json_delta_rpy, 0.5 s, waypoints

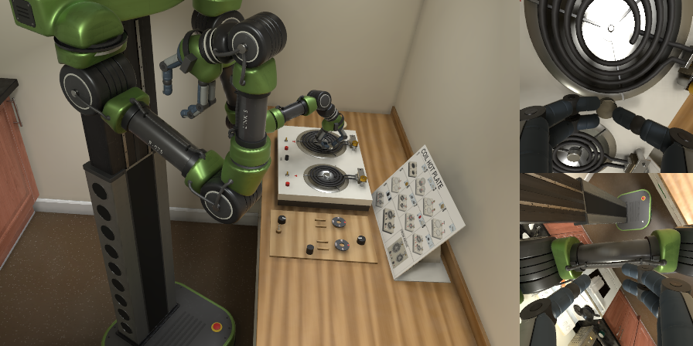R 302 -213 1598, -47 -1 -88, 88 0 -47, 40, tips 0 -29 145, 12 28 146, -12 28 146. L 314 694 979, 4 2 -100, 73 68 4, 13, tips 0 15 129, 12 -15 130, -12 -14 130. Base. Camera 830 -824 2049, -38 69 -62, 85 52 6

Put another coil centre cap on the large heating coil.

{"right": {"position": {"x": 0.0, "y": 0.4, "z": 0.1}, "thumb": {"thumb_x": 0.0, "thumb_y": 0.3, "thumb_z": 0.1}, "index": {"index_x": 0.0, "index_y": 0.3, "index_z": 0.1}, "middle": {"middle_x": 0.0, "middle_y": 0.3, "middle_z": 0.1}}, "left": {"position": {"x": -64.2, "y": 68.0, "z": -18.1}, "rotation": {"roll": 0.8, "pitch": -0.3, "yaw": 8.0}, "grip": 0.00, "thumb": {"thumb_x": 0.0, "thumb_y": -2.6, "thumb_z": -1.4}, "index": {"index_x": 0.0, "index_y": 1.9, "index_z": -0.9}, "middle": {"middle_x": 0.0, "middle_y": 2.0, "middle_z": -0.9}}, "base": {"forward": -0.2, "left": 0.2, "turn_left": 0.0}}
